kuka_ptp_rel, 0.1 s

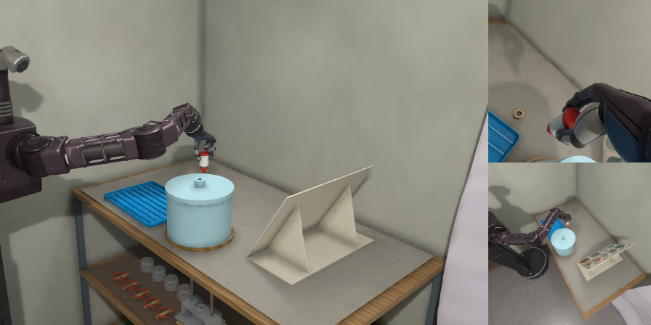R joints 104 49 -99 80 75 -64 42, 627 -266 232, 1 0 -100, 100 -10 1, 25, tips 12 19 104, 20 56 105, 6 58 105, -8 35 48, -18 35 43. Torso joints 622. Base. Camera -580 -1456 835, 72 60 -34, 65 -76 4

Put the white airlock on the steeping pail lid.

PTP_REL {A1 1.89, A2 2.49, A3 0.94, A4 1.71, A5 1.09, A6 -2.28, A7 -1.53}
GRIP(10.1)
SET_ring({ring_x -1.0, ring_y 0.9, ring_z -0.9})
